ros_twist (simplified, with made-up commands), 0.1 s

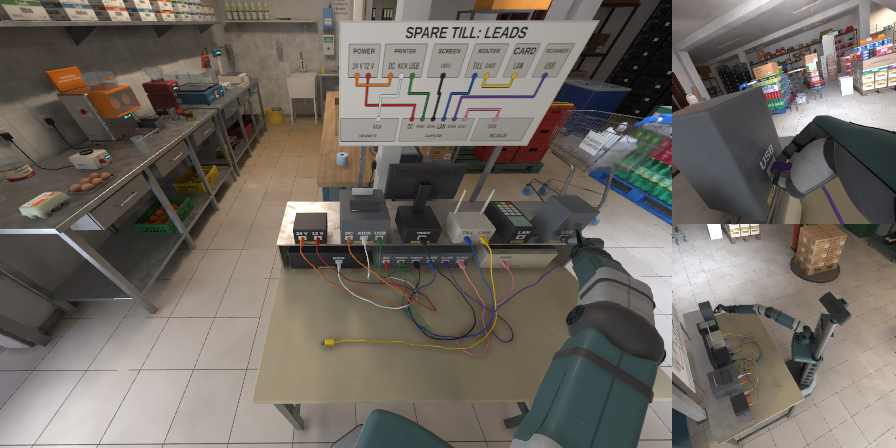R 923 -181 191, 75 38 -54, 48 -88 4, 0, tips 13 35 123, 15 60 126, 6 39 69. Base. Head 32 42. Camera 10 216 766, 63 40 -67, 54 -84 0

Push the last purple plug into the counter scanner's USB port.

twist: {linear: {x: 0.013, y: -0.004, z: 0.012}, angular: {x: 0.00, y: 0.00, z: 0.00}}
gripper: {position: 0.000}
thumb: {thumb_x: 0.000, thumb_y: 0.000, thumb_z: 0.000}
index: {index_x: 0.000, index_y: 0.000, index_z: 0.000}
middle: {middle_x: 0.000, middle_y: 0.000, middle_z: 0.000}
cmd_vel: {linear: {x: 0.000, y: 0.000}, angular: {z: 0.00}}
head: {pan: 0.00, tilt: 0.00}
